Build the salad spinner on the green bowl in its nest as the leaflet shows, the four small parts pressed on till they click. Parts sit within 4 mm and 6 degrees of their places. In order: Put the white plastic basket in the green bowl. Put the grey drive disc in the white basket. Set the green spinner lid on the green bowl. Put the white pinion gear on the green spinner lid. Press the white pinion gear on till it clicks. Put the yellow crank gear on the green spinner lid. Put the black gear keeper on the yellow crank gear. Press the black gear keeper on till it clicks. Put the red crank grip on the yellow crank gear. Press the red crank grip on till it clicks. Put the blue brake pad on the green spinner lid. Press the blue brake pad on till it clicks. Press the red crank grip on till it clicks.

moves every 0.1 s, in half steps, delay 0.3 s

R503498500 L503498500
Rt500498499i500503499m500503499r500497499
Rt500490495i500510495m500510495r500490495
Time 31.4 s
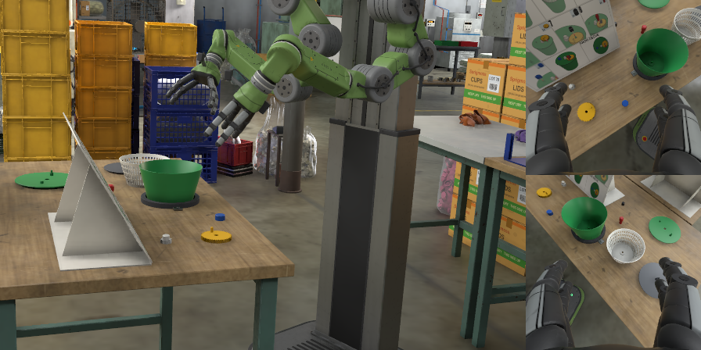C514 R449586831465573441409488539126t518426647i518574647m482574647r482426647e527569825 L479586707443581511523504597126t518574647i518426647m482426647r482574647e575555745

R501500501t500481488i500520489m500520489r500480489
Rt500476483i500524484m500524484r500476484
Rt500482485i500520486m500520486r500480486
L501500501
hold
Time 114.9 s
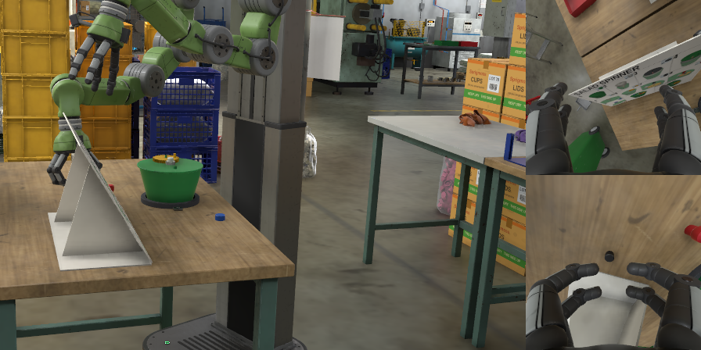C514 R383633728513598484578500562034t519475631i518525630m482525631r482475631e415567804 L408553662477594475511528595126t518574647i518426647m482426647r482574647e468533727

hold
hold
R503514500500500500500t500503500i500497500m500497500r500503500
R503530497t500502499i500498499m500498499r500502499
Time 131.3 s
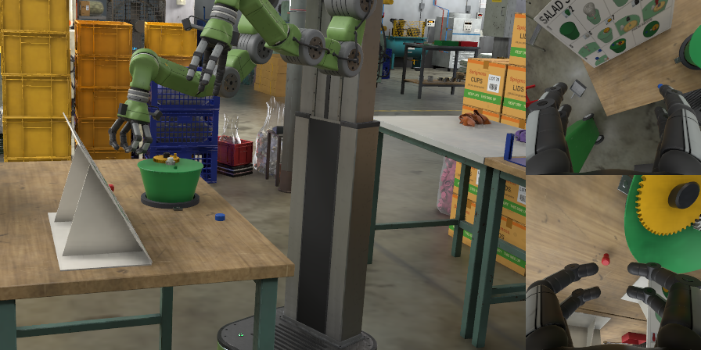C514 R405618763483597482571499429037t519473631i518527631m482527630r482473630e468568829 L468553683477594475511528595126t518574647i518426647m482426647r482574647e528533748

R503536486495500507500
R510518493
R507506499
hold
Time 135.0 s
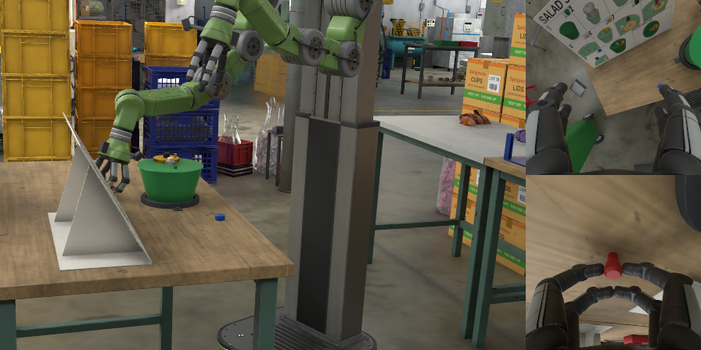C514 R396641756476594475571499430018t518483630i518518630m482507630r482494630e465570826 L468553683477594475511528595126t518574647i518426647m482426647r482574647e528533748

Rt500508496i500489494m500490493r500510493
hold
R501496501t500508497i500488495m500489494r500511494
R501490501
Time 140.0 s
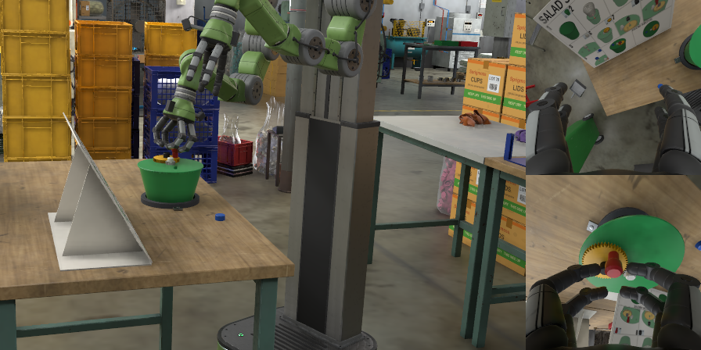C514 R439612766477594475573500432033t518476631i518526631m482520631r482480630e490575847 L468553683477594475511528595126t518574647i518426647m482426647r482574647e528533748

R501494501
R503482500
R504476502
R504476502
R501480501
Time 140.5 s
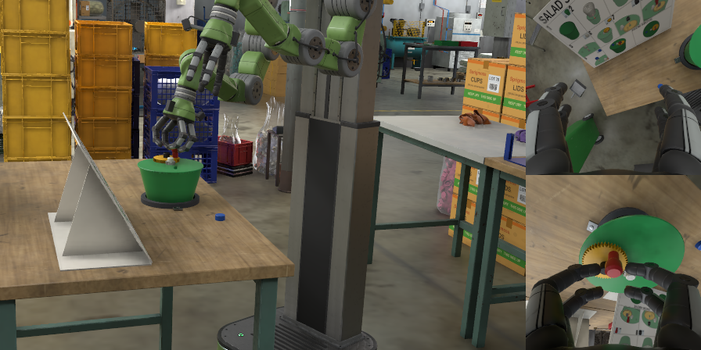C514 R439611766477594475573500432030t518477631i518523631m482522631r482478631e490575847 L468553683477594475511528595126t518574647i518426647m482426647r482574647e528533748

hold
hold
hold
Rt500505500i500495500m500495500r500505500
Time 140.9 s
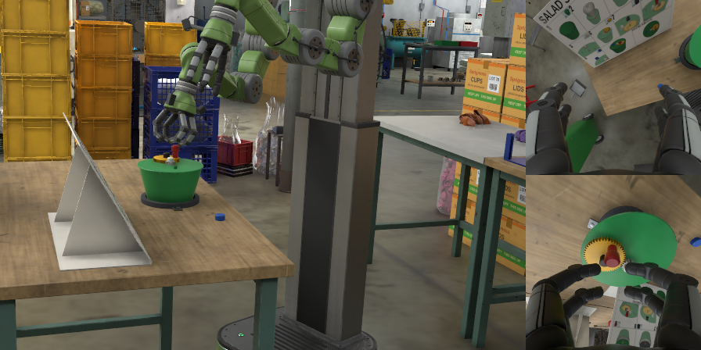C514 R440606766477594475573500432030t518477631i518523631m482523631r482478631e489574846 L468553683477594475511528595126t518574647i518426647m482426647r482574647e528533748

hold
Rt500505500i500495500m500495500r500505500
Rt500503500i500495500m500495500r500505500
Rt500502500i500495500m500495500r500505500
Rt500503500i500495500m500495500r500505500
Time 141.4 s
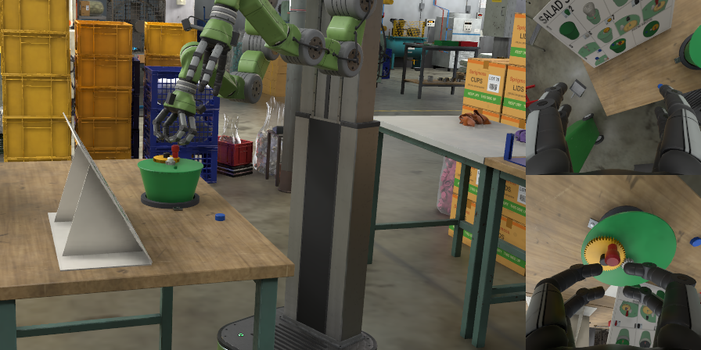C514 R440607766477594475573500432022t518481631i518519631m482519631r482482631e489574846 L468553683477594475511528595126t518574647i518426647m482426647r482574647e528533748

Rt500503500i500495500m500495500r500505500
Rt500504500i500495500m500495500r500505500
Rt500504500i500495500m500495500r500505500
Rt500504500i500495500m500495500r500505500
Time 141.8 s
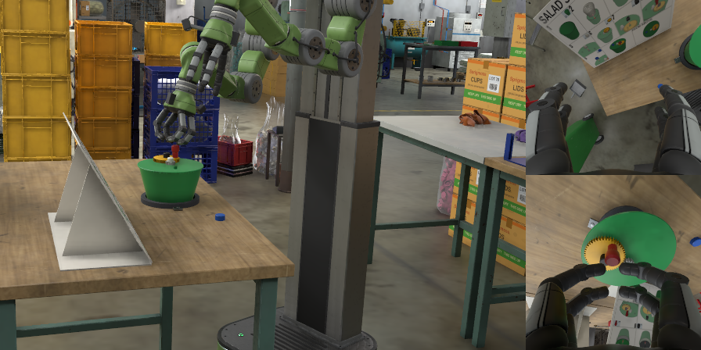C514 R440607766477594475573500432013t518484631i518514631m482514631r482487631e489574846 L468553683477594475511528595126t518574647i518426647m482426647r482574647e528533748

Rt500504500i500495500m500495500r500505500
Rt500504500i500495500m500495500r500504500
Rt500505500
Rt500505499m500497499
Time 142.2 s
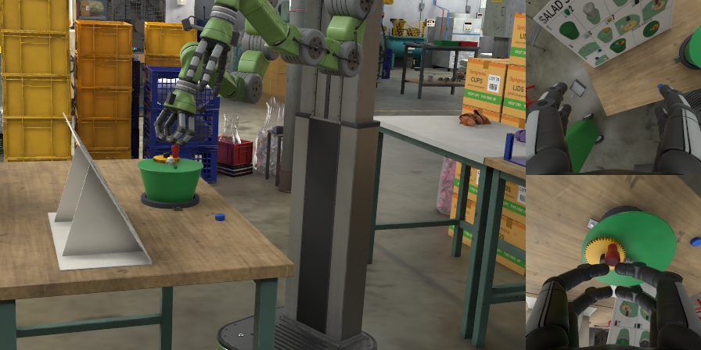C514 R440607766477594475573500432003t518489631i518508631m482508631r482492631e489574846 L468553683477594475511528595126t518574647i518426647m482426647r482574647e528533748

R501502501t500502498i500496497m500495497r500505497
R501506501t500502498i500495497m500494497r500506497
R501510501
R500512500
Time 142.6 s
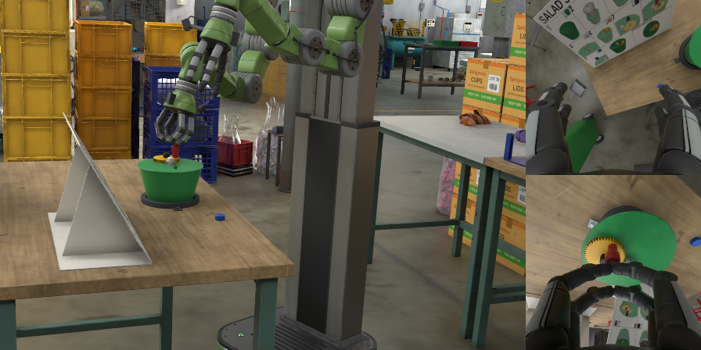C514 R440607766477594475573500432000t518493631i518506632m482506632r482493632e489574846 L468553683477594475511528595126t518574647i518426647m482426647r482574647e528533748

R500516500t500506497i500489494m500488493r500512493
R500520503t500511493i500483489m500481487r500519487
R500522503t500513492i500480487m500479484r500521484
R499522501
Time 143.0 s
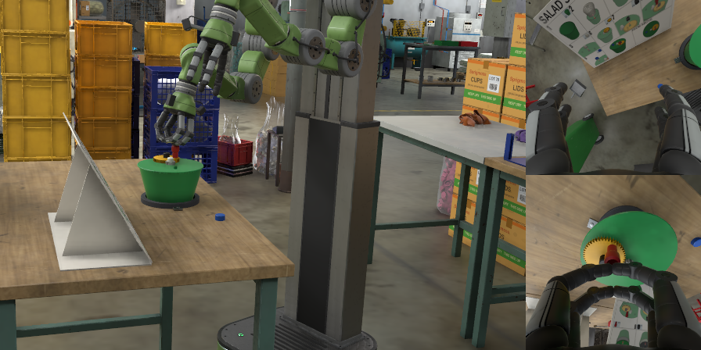C514 R440608766477594474573500432000t518493630i518505630m482506632r482494631e489574846 L468553683477594475511528595126t518574647i518426647m482426647r482574647e528533748

R500522503
R500522503
hold
hold
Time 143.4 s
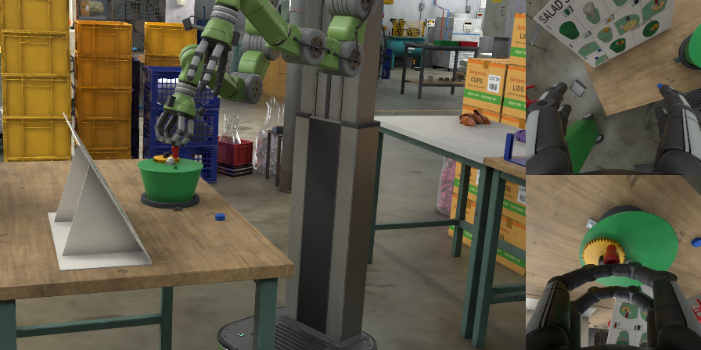C514 R440608766477594474573499432000t518494628i518504628m482505631r482495631e489574845 L468553683477594475511528595126t518574647i518426647m482426647r482574647e528533747

R500498503t500509495i500485491m500483487r500517488
R503474497t500497500i500500498m500499495r500501495
R521458470499494501500t500482501i500518501m500517499r500483499e494480479 Le500502500
R543458444500486500500t500478502i500525501m500524500r500476500
R560472426500482500500t501481503i500523503r500478502
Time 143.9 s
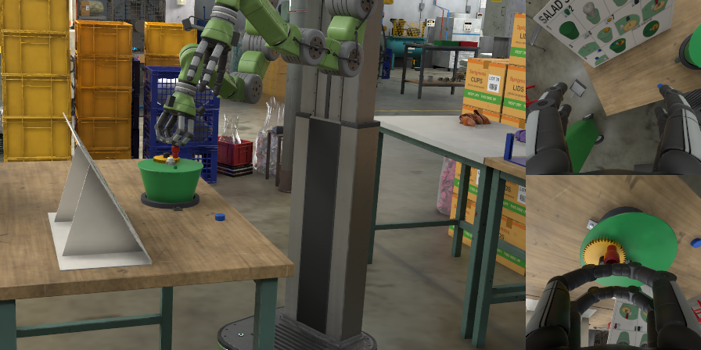C514 R440606765478594475573499432000t518493629i518504629m482505630r482495630e489574845 L468554683477594475511528595126t518574647i518426647m482426647r482574647e528533747

R566488418500478500500
R567496414501474499500
R567500414501474499500t500499500i500502500
R564508416499472499500
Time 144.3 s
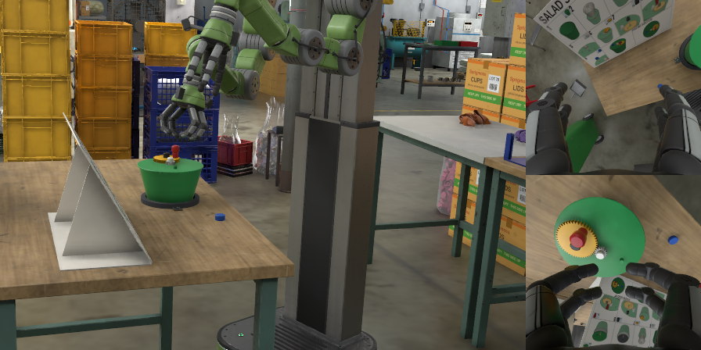C514 R451601750481594473581500442040t519471632i518527631m482527631r482473630e488570835 L468553683477594475511528595126t518574647i518426647m482426647r482574647e528534748

R560520420497470500500t500501499
R554544432497472500500t500501499
R546568441496472498500
R539584451496474498500
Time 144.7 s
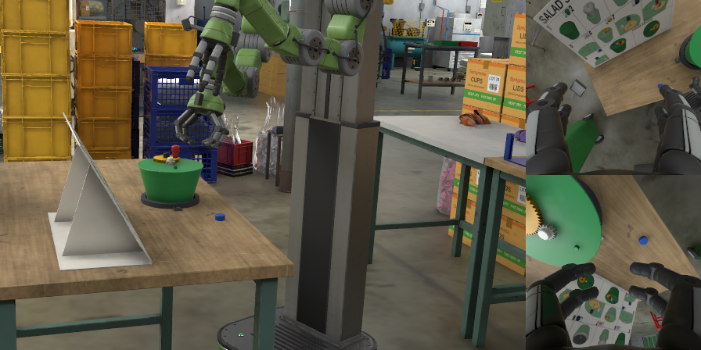C514 R465603731487595471592501460042t519470631i518529631m482529631r482471630e489567822 L468553683477594475511528595126t518574647i518426647m482426647r482574647e528534747

R533588456496476498500
R528582463496480498500
R524568470494484500500
R518554478496488501500
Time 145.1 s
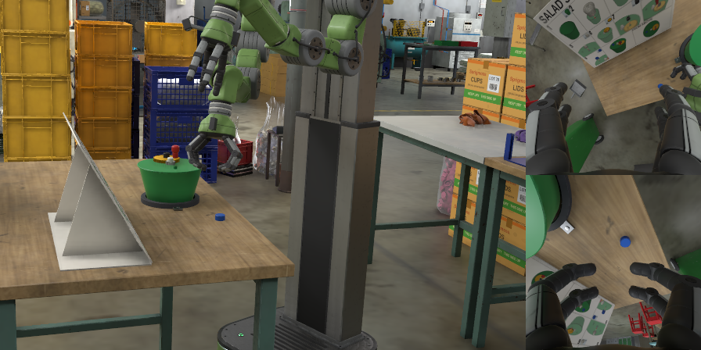C514 R474620719493595468598500479042t519471631i518529631m482529631r482471630e490567815 L468553683477594475511528595126t518574647i518426647m482426647r482574647e528534748

R515538486497492500500
R509520495
hold
hold
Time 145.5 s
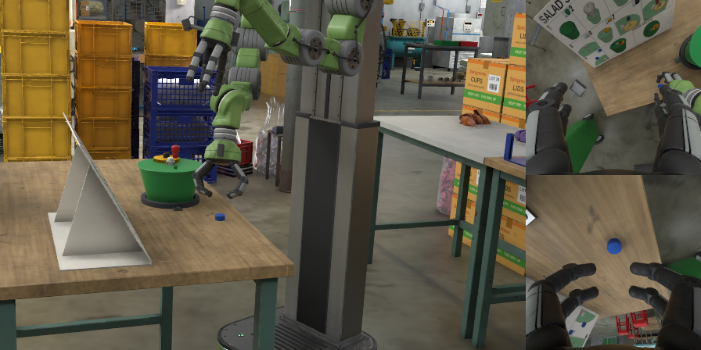C514 R479632713496594467599500488042t519471631i518529631m482529631r482471630e491567811 L468553683477594475511528595126t518574647i518426647m482426647r482574647e528534748

hold
hold
hold
R497498503
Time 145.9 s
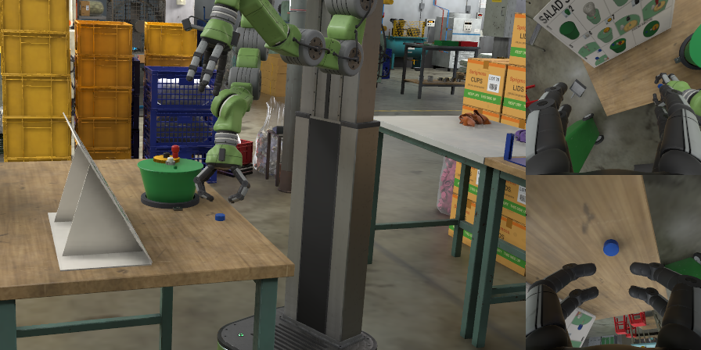C514 R479633713496594466599500488042t519471631i518529631m482529631r482471630e491567811 L468553683477594475511528595126t518574647i518426647m482426647r482574647e528534748

hold
R498498504
hold
hold
R501514501t500503500i500497500m500497500r500502500e499514496
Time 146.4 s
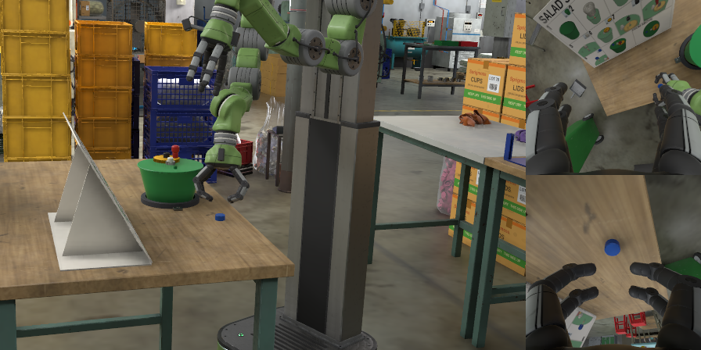C514 R479633713496594466599500488042t519471631i518529631m482529631r482471630e490567811 L468553683477594475511528595126t518574647i518426647m482426647r482574647e528534748

R500530500t500502499i500497499m500497499
R500538500t500506498i500490497m500491497r500509497
R499536499t499500500i500499500m500499500r500501500
R501534504t500504499i500492498m500492498r500508498
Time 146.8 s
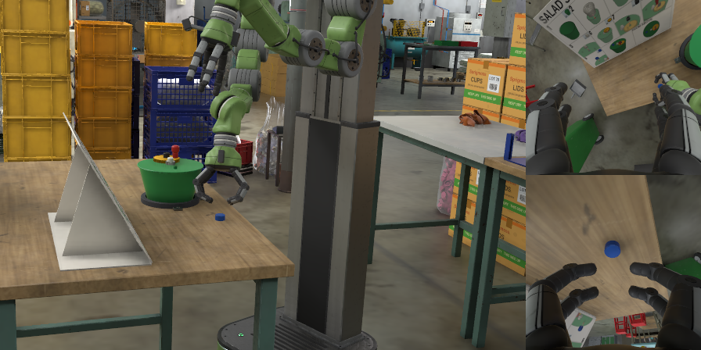C514 R479637713496594466599500488038t519473631i518527631m482527630r482472630e490569810 L468554683477594475511528595126t518574647i518426647m482426647r482574647e528534747

R501524504t500499501i500502502m500502502r500499502
R501512504t500502499i500496499m500495499r500505499
Rt500499501i500504502m500504502r500497502
Ri500503501
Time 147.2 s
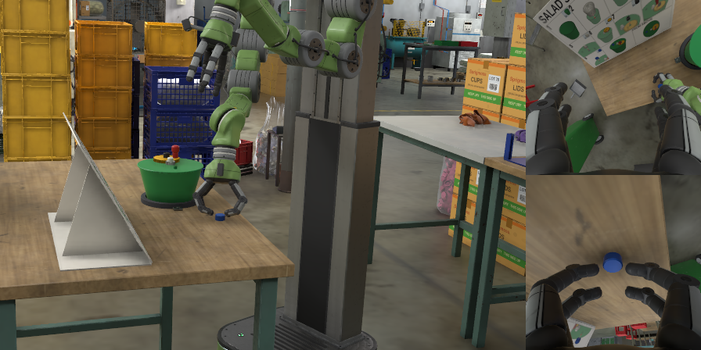C514 R479644712496594466599500488029t518476630i518521629m482522629r482478629e490569809 L468553683477594475511528595126t518574647i518426647m482426647r482574647e528534747

hold
Rt500503500i500497500m500497500r500503500
Rt500506500i500495500m500495500r500505500
hold
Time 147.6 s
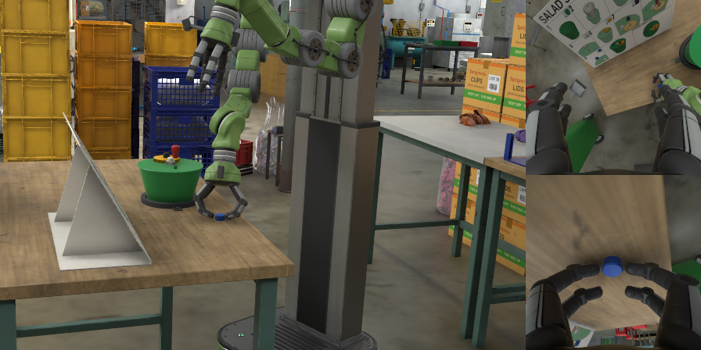C514 R479645712496594466599500488033t518475630i518524631m482525631r482476631e490569809 L468553683477594475511528595126t518574647i518426647m482426647r482574647e528534747

Rt500504500i500495500m500495500r500505500
Ri500495500m500495500r500505500
Rt500497500i500500499m500495500r500505500
Ri500501499m500495500r500505500
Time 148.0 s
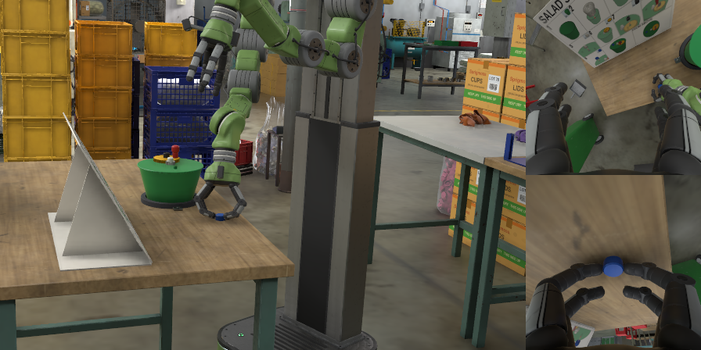C514 R479645712496594466599500488023t518481631i518520631m482520631r482481631e490569809 L468553683477594475511528595126t518574647i518426647m482426647r482574647e528534747

Rm500495500r500505500
Rm500495500r500505500
Rm500495500r500505500
Rm500495500r500505500
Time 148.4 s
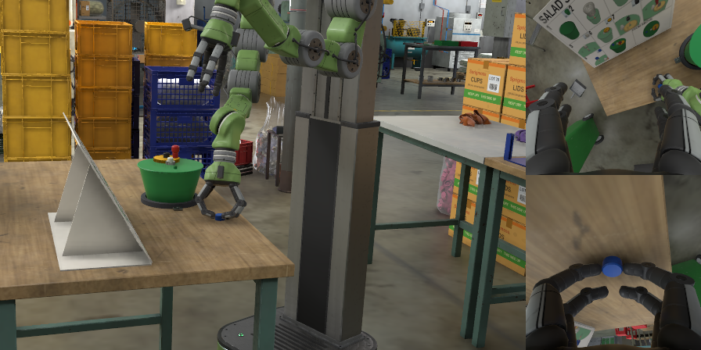C514 R479645712496594466599500488026t518478631i518520630m482514631r482486631e490569809 L468553683477594475511528595126t518574647i518426647m482426647r482574647e528534747

Rm500495500r500505500
Rm500495500r500505500
Rt500504500i500498500m500498499r500502499
Rt500508498i500493498m500495496r500505496
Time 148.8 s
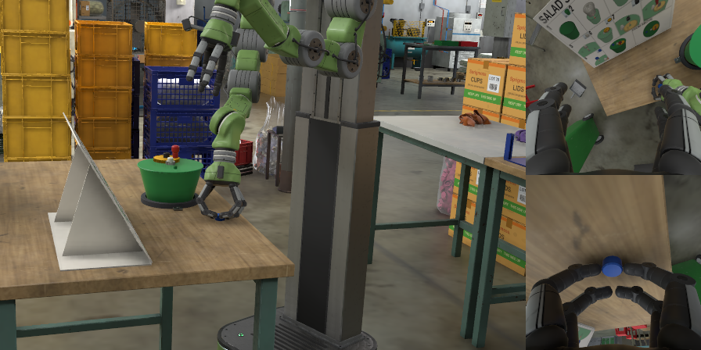C514 R479645712496594466599500488026t518478631i518520630m482508631r482492631e490569809 L468553683477594475511528595126t518574647i518426647m482426647r482574647e528534747

Rt500508500i500495500m500497499r500503499
Rt500503499i500499499m500498499r500502499
Rt500504499i500495498m500495498r500505498
Rt500506496i500490494m500491494r500509494
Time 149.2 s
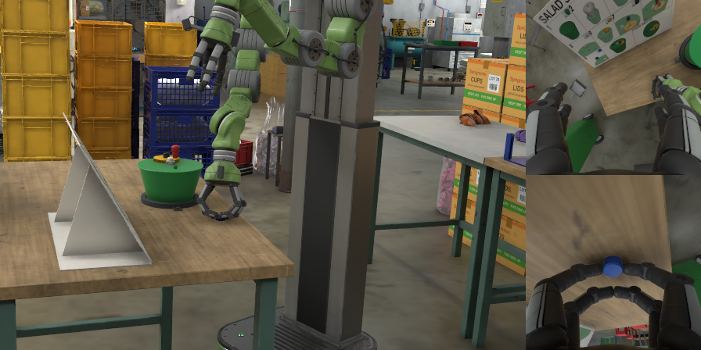C514 R479645712496594466599500488021t518482631i518519631m482506630r482494630e490569809 L468553683477594475511528595126t518574647i518426647m482426647r482574647e528534747

Rt500507496i500488494m500489493r500511493
Rt500508496i500487495m500489494r500511494
R500496503
R500490503i500488496
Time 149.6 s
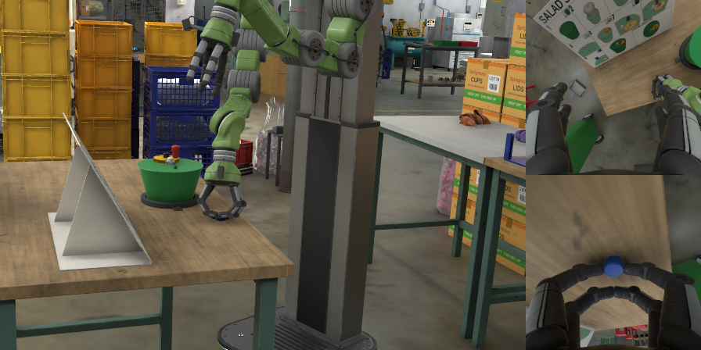C514 R479645712496594466599500488020t518483631i518519630m482506630r482494630e490569809 L468553683477594475511528595126t518574647i518426647m482426647r482574647e528534747

R498470504500502500500i500489495
R493448507500504500500
R484426515500508500500
R476412522500512500500
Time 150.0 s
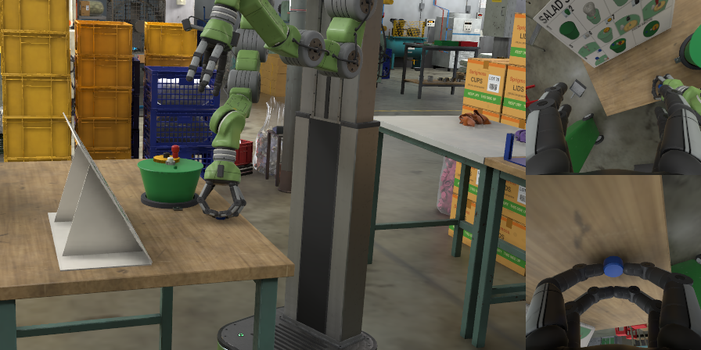C514 R479642713496594466599500488020t518483631i518519630m482506630r482495631e490569810 L468553683477594475511528595126t518574647i518426647m482426647r482574647e528534747

R471402527501514499500
R465400530503516500500
R457410536503518500500
R446424544500518500500
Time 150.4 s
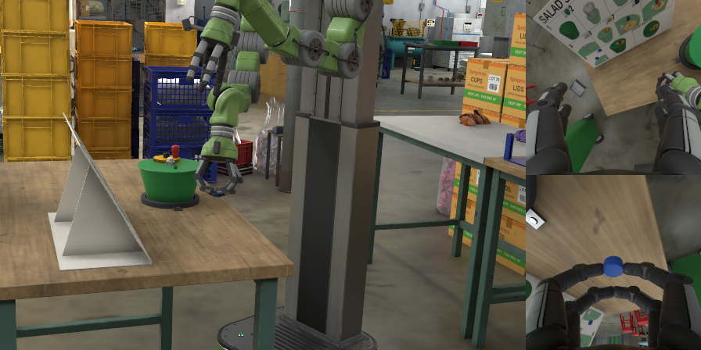C514 R474624716494594466598499480020t518483631i518519630m482506630r482495631e489569814 L468553683477594475511528595126t518574647i518426647m482426647r482574647e528534747

R432458557500516500500
R424488565503516500500
R427506562503514500500
R437512552501512501500
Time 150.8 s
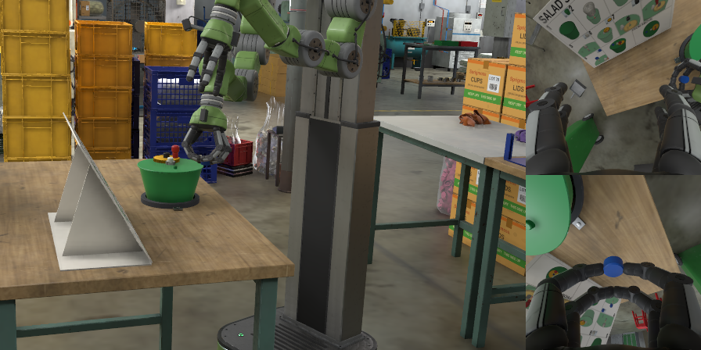C514 R462608726490594467595499468020t518483631i518519630m482506630r482495631e487569819 L468553683477594475511528595126t518574647i518426647m482426647r482574647e528534747

R453512540501508501500
R468510530500504500500
R484506518
R495500507501502501500
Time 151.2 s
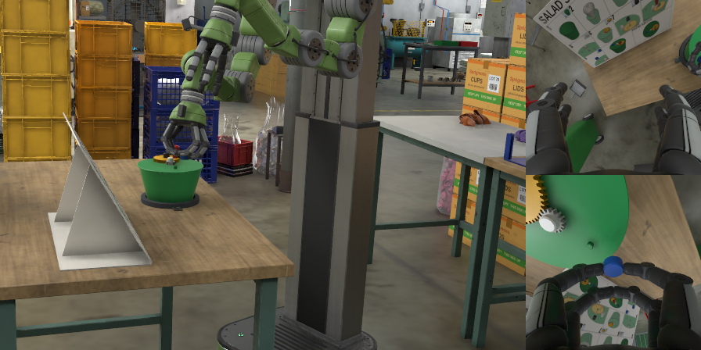C514 R449611737487594469592499460020t518483631i518519630m482506630r482495631e484572826 L468553683477594475511528595126t518574647i518426647m482426647r482574647e528534747

hold
hold
hold
hold
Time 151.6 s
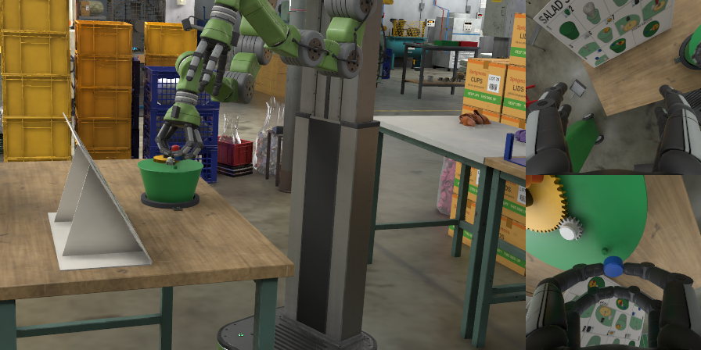C514 R447611739486594469591500459020t518483631i518519630m482506630r482495631e484572827 L468553683477594475511528595126t518574647i518426647m482426647r482574647e528534747

R495506507
R490514512
R488516514497500500500
R491514511
R495510507
